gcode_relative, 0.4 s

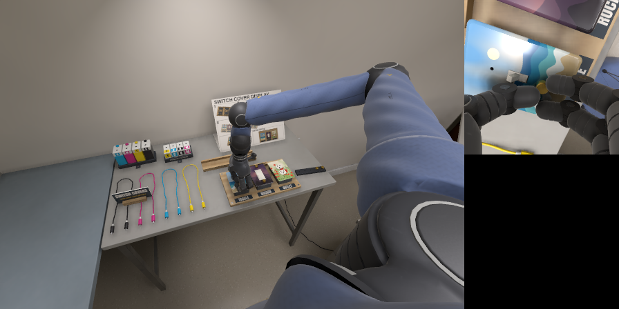R 584 -371 922, 1 0 -100, -100 1 -1, 0, tips 0 -13 159, 15 14 161, -15 5 158. Base. Head -32 43. Camera 126 -52 1637, 62 -38 -69, -53 -85 0

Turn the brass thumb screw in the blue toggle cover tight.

G91 G1 X-4.0 Y-0.9 Z-0.6 A0.1 B0.1 C31.6 S11.4
M100 (thumb) 0.0 -8.0 -0.5
M100 (index) 0.0 8.4 -0.5
M100 (middle) 0.0 8.9 -0.1
